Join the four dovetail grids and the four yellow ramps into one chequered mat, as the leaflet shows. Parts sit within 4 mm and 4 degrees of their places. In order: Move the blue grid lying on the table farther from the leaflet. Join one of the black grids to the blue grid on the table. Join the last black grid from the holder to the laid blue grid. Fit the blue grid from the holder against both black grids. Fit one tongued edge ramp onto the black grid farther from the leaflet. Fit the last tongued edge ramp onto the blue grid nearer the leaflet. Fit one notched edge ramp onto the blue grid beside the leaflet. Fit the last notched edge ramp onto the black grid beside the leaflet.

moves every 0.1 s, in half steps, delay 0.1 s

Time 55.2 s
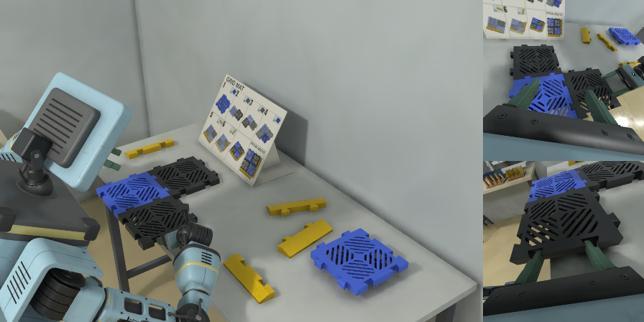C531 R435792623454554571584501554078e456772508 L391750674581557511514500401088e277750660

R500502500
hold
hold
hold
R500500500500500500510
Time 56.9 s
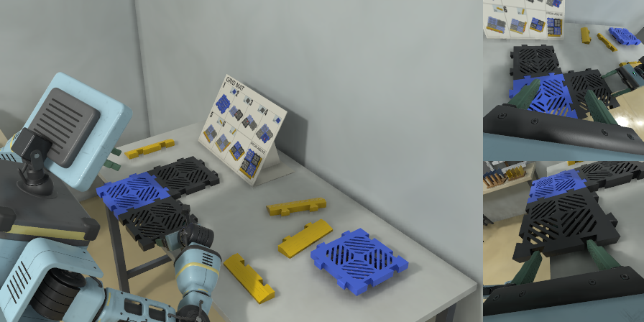C531 R436791622454554571584501554088e456772507 L391750674581557511514500401088e277750660

R516466471
R513460479
R508458488
R504466494
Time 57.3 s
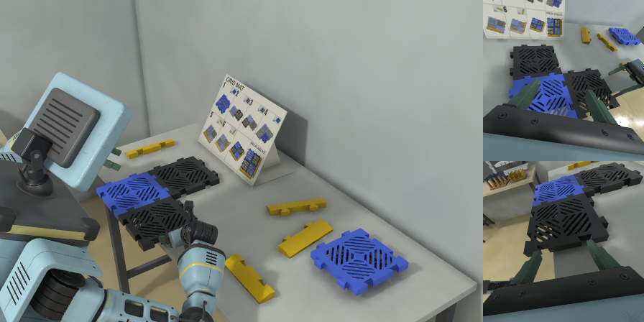C531 R439783617454554571584501553088e459770503 L391750674581557511514500401088e277750660

R501480497
hold
hold
R500500500
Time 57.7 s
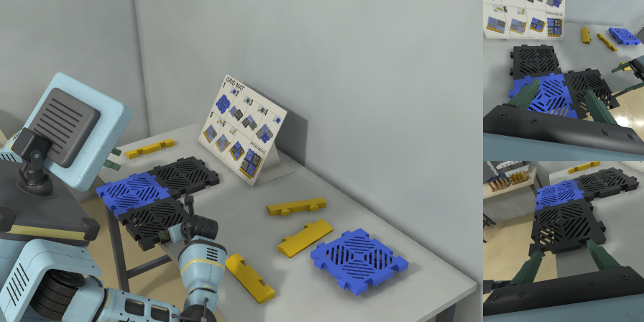C531 R439780616454554571584501554088e461767502 L391750674581557511514500401088e277750660

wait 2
B505497503
B514491509
B524484515
B534478520
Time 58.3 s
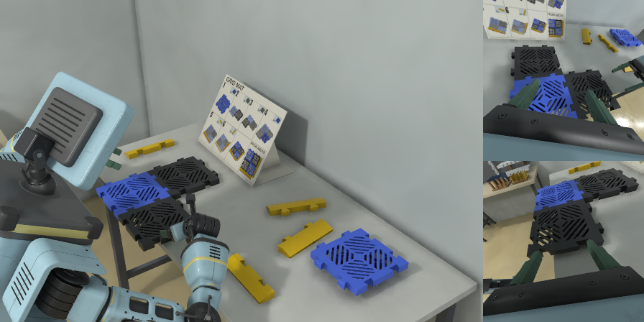C531 R442779618453554570584501555088e464767504 L392749675581557513515500401088e278750659

B542474525
B548471529
B551469532
B553467533
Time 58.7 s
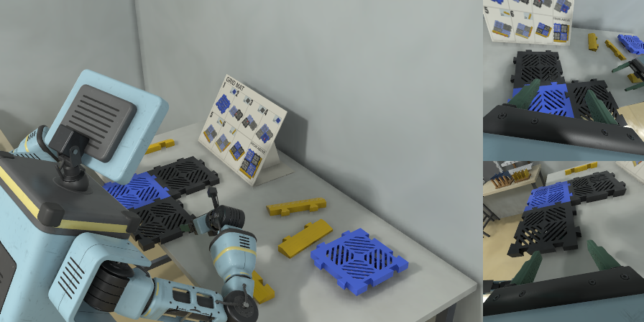C531 R457780626448554566579501561088e486767513 L403750679580557519523500403088e289750655

B554466533
B553467532
B549470530
B543474527
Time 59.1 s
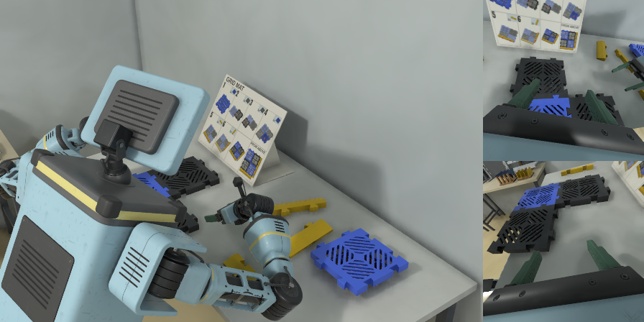C531 R475780638442554561573501569088e514767529 L416750686577558527532500405088e305750650

B535478522
B526483516
B517489511
B508496505
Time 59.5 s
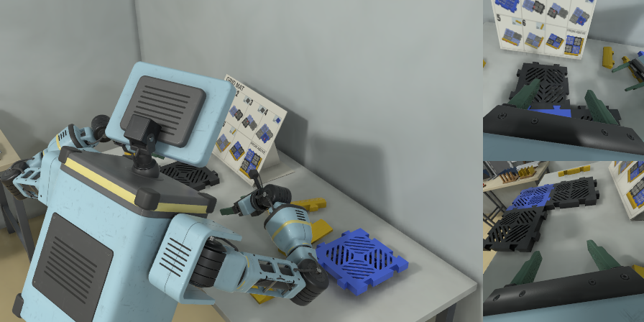C531 R485780647438554557568502573088e533767541 L423750691576558531538500408088e315750648

hold
hold
hold
hold
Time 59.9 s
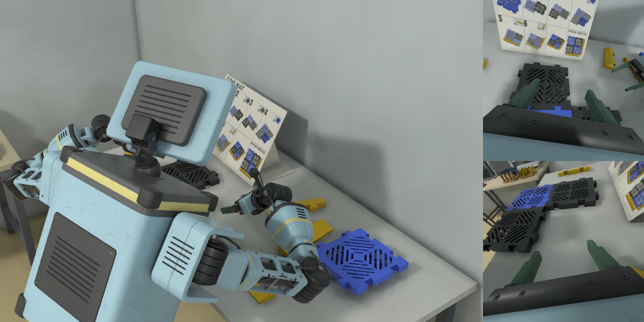C531 R485779648438554557568501573088e535767543 L423750691576557532539500408088e316750648

hold
hold
hold
R504500498
R508498499497498497500
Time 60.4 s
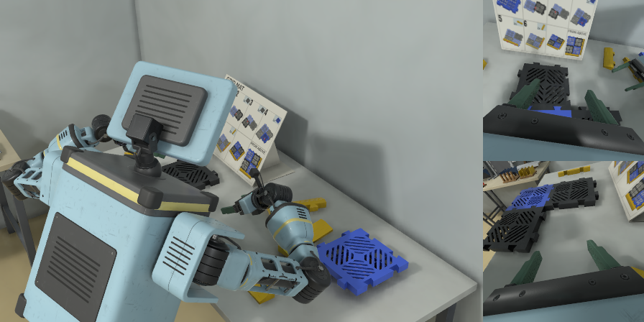C531 R485780648438554557568501573088e535767543 L423750691576557532539500408088e316750648

R518498497495494493500
R530496494491490489500
R547496489487486484500
R557494487484484478500
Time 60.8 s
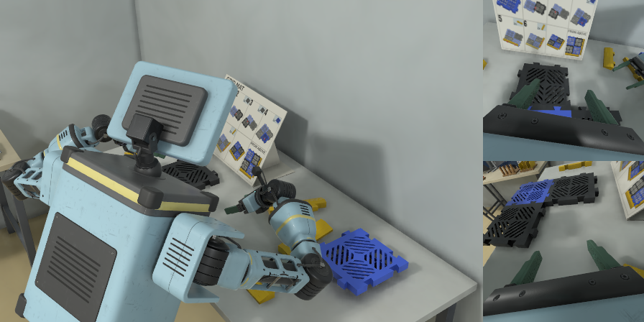C531 R489779647438559552565501576088e536764544 L423750691576557532539500408088e316750648

R565496485484482477500
R569496484483480475500
R571496483483480475500
R573496482484478472500
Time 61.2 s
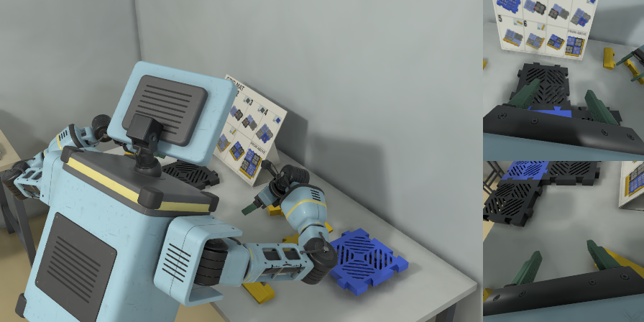C531 R505778643444576534553501585088e540751550 L423750691576557532539500408088e316750648

R575498481486478471500
R575498481486478473500
R578498478488478472500
R579496477490478472500
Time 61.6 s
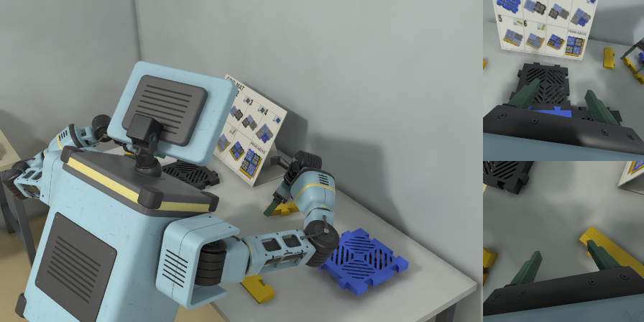C531 R519777640455587519540501592088e541744554 L423750691576557532539500408088e316750648

R580498475490478472500
R582498472493476473500
R583498471495474474500
R584498469496474476500
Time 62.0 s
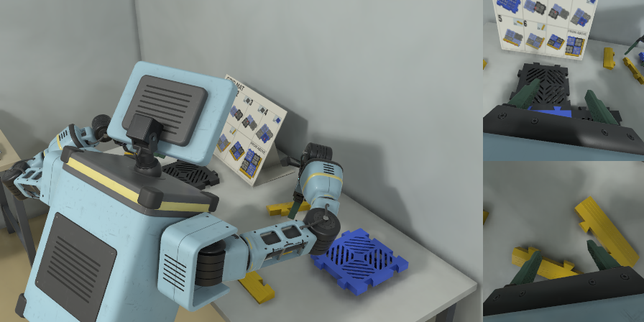C531 R536776634471596507524500597088e542736555 L423750691576557532539500408088e316750648

R587498463496472476500
R589498458497470477500
R590500455500470480500
R590500451501468482500
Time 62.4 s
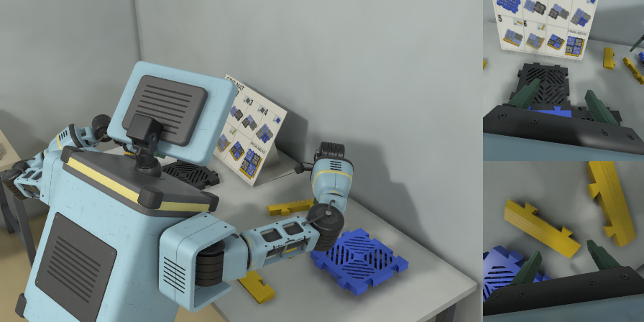C531 R555776626487599500503500600088e544731552 L423750691576557532539500408088e316750648

R590500445501466487500
R588502441502466488500
R586504437503466492500
R583506434502466495500
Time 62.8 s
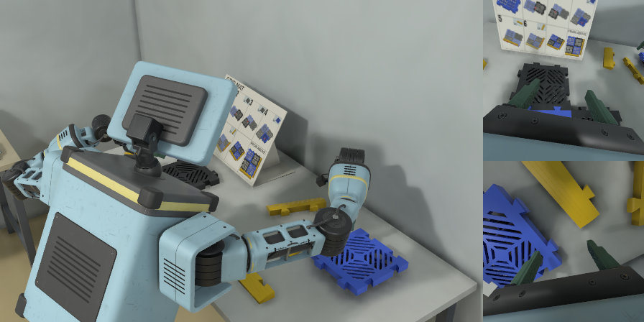C531 R574776615498600499478500598088e548729544 L423750691576557532539500408088e316750648

R579508434501466497500
R569508438499468498500
R556508448499474498500
R544508460500480500500
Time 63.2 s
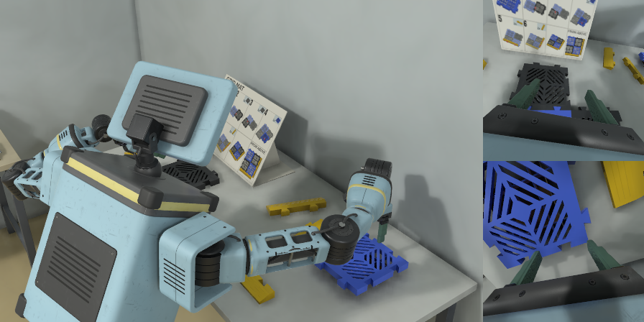C531 R591777601500600500455500589088e551729536 L423750691576557532539500408088e316750648

R527506476500488500500
R512504488500494500500
R505502496
hold
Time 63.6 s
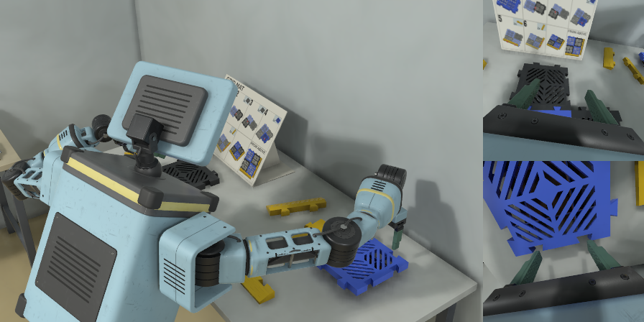C531 R598779595499600500446499584088e552729534 L423750691576557532539500408088e316750648

hold
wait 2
R499502498
R498506496
R500514494
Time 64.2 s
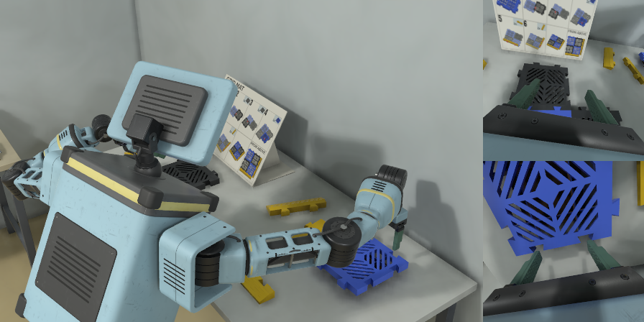C531 R598779595499600500446499584088e552729533 L423750691576557532539500408088e316750648

R500520496500502500500
R499524498
R498524501
R500524500
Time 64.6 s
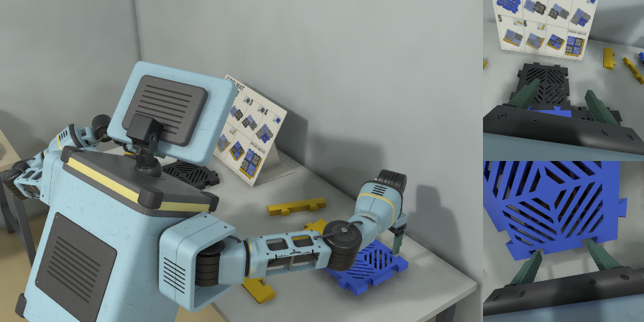C531 R598783594500600500446499584088e552731532 L423750691576557532539500408088e316750648

R500522500
R500516500
R500510500
hold
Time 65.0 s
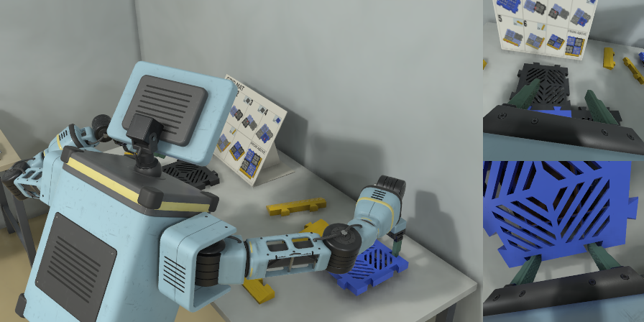C531 R598787594500600500446500584088e551733532 L423750691576557532539500408088e316750648

hold
hold
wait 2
R500500500500500500472
hold
